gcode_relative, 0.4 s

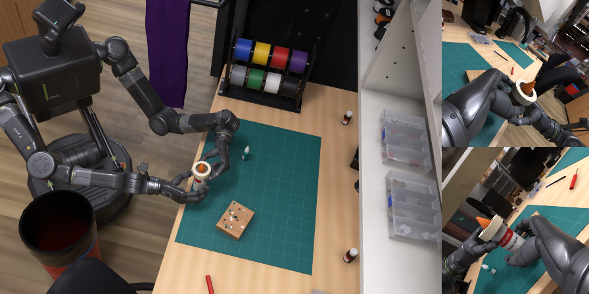R 678 259 852, -1 100 -5, 100 1 0, 59, tips 15 11 124, 21 86 126, 4 84 125, -12 84 122, -27 87 109. L 680 267 896, 10 -94 -32, -99 -10 0, 26, tips 15 -18 124, 15 -73 125, 6 -45 63, -10 -43 56, -22 -42 51. Camera 1301 -210 2030, -47 41 -78, 54 83 11

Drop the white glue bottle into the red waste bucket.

T1 G91 G1 X-0.3 Y-0.3 Z0.2 A0.0 B0.0 C0.0 S46.3
T1 M100 (thumb) 0.0 4.1 0.0
T1 M100 (index) -0.1 -6.1 0.0
T1 M100 (middle) 0.0 -6.3 0.1
T1 M100 (ring) 0.0 -6.3 0.0
T1 M100 (little) 0.4 -10.3 0.5
T2 G91 G1 X0.0 Y0.0 Z0.0 A0.0 B0.0 C0.0 S10.7
